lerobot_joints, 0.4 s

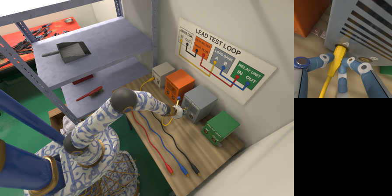R joints 15 45 10 103 2 -10 78, 692 -62 863, 68 -1 -73, -1 -100 0, 10, tips 0 -28 144, 2 2 146, -7 2 148. Torso joints 528. Base. Camera 247 -379 1708, 29 54 -79, 85 -52 -5
{"j1.pos": 15.3, "j2.pos": 45.3, "j3.pos": 10.2, "j4.pos": 102.9, "j5.pos": 1.6, "j6.pos": -10.0, "j7.pos": 78.2, "grip.pos": 7, "thumb_x.pos": 0.0, "thumb_y.pos": -28.0, "thumb_z.pos": 144.3, "index_x.pos": 2.4, "index_y.pos": 2.3, "index_z.pos": 146.5, "middle_x.pos": -6.6, "middle_y.pos": 2.5, "middle_z.pos": 147.7, "t1.pos": 528.2, "forward.pos": 0.0, "left.pos": 0.0, "turn_left.pos": 0.0}

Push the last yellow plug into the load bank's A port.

{"j1.pos": 15.4, "j2.pos": 44.8, "j3.pos": 10.2, "j4.pos": 104.4, "j5.pos": 1.9, "j6.pos": -11.6, "j7.pos": 78.3, "grip.pos": 30, "thumb_x.pos": 0.0, "thumb_y.pos": 3.7, "thumb_z.pos": 127.6, "index_x.pos": -35.3, "index_y.pos": -20.7, "index_z.pos": 100.6, "middle_x.pos": 34.9, "middle_y.pos": -20.6, "middle_z.pos": 100.6, "t1.pos": 528.3, "forward.pos": 0.8, "left.pos": 0.0, "turn_left.pos": 0.0}
